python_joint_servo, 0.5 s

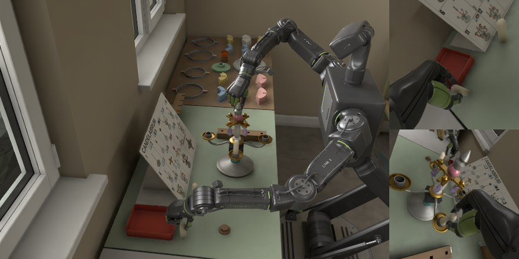R joints 119 45 -111 114 105 -41 6, 442 -65 216, 2 6 -100, 50 86 6, 7, tips 16 32 124, 16 64 125, 7 45 63, -10 43 56, -22 42 51. L joints 66 52 -52 47 92 -66 -46, 604 468 70, 0 0 -100, -86 50 0, 12, tips 15 -28 124, 16 -66 125, 7 -43 74, -10 -41 66, -22 -39 60. Torso joints 331. Base. Camera 418 1376 1106, 12 -81 -57, -99 -14 -2
right.servo_j([2.084, 0.777, -1.946, 1.986, 1.840, -0.724, 0.109])
right.gripper.move(0.007)
right.move_thumb(0.016, 0.032, 0.124)
right.move_index(0.016, 0.064, 0.125)
right.move_middle(0.007, 0.045, 0.063)
right.move_ring(-0.010, 0.043, 0.056)
right.move_little(-0.022, 0.042, 0.051)
left.servo_j([1.156, 0.910, -0.905, 0.822, 1.606, -1.150, -0.796])
left.gripper.move(0.012)
left.move_thumb(0.015, -0.028, 0.124)
left.move_index(0.016, -0.066, 0.125)
left.move_middle(0.007, -0.043, 0.074)
left.move_ring(-0.010, -0.041, 0.066)
left.move_little(-0.022, -0.039, 0.060)
torso.move(0.331)
base.move(0.000, 0.000, 0.000)

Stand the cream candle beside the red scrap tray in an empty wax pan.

right.servo_j([2.112, 0.905, -1.917, 1.972, 1.953, -0.821, -0.055])
right.gripper.move(0.047)
right.move_thumb(0.015, 0.005, 0.125)
right.move_index(0.015, 0.089, 0.126)
right.move_middle(0.007, 0.043, 0.072)
right.move_ring(-0.010, 0.040, 0.063)
right.move_little(-0.021, 0.039, 0.057)
left.servo_j([1.152, 0.909, -0.905, 0.824, 1.606, -1.146, -0.795])
left.gripper.move(0.000)
left.move_thumb(0.015, -0.039, 0.122)
left.move_index(0.016, -0.054, 0.123)
left.move_middle(0.007, -0.043, 0.072)
left.move_ring(-0.010, -0.041, 0.064)
left.move_little(-0.021, -0.039, 0.058)
torso.move(0.332)
